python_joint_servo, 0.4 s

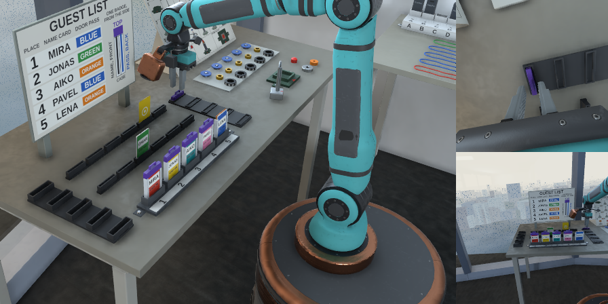R joints 5 4 109 0 67 -90, 667 -50 835, 0 0 -100, -100 9 0, 24. Camera -102 1331 1666, 32 -76 -57, -91 -42 6
arm.servo_j([0.084, 0.063, 1.904, 0.004, 1.172, -1.569])
arm.gripper.move(0.024)

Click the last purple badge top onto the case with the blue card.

arm.servo_j([0.086, 0.078, 1.938, 0.004, 1.122, -1.571])
